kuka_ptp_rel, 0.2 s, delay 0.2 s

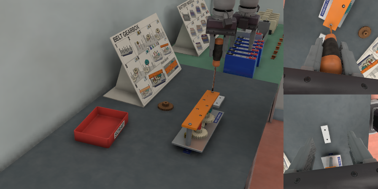R joints 18 9 29 118 0 23 -108, 341 -279 1080, 1 0 -100, -100 0 -1, 62. L joints -38 21 27 89 0 43 -37, 382 -66 1111, 0 0 -100, 97 25 0, 32. Torso joints 855. Base. Camera 127 1055 1541, 38 -79 -47, -90 -45 2

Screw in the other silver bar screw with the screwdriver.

L: PTP_REL {A1 0.02, A2 -0.23, A3 0.16, A4 0.22, A5 -0.22, A6 -0.34, A7 -25.00}
L: GRIP(21.9)
